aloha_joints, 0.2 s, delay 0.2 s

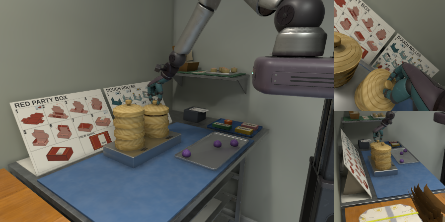R joints 40 61 14 88 -17 -4 -5, 595 -263 224, 0 0 -100, 96 -26 0, 11, tips 15 29 124, 15 64 125, 7 45 62, -10 42 56, -22 42 51. Torso joints 921. Base. Camera 145 738 471, 35 -90 -26, -93 -36 1
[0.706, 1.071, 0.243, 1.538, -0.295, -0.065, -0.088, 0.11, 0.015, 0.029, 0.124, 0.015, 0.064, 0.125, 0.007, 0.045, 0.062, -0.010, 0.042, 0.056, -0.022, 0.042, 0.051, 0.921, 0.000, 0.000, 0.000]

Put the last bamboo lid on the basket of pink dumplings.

[0.702, 1.102, 0.234, 1.532, -0.296, -0.091, -0.091, 0.00, 0.016, 0.043, 0.120, 0.017, 0.051, 0.121, 0.007, 0.045, 0.063, -0.010, 0.043, 0.056, -0.022, 0.042, 0.051, 0.921, 0.000, 0.000, 0.000]
